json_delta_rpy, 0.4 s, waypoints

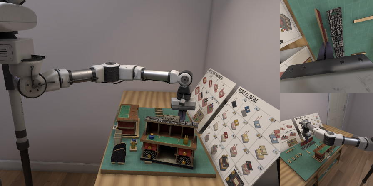R 908 19 63, 0 0 -100, -99 16 0, 3. Base. Camera 544 -921 506, 15 94 -29, 99 -15 3

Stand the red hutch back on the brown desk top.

{"arm": {"position": {"x": -8.8, "y": 1.9, "z": 22.0}, "rotation": {"roll": -0.2, "pitch": 0.2, "yaw": 0.0}, "grip": 0.00}}
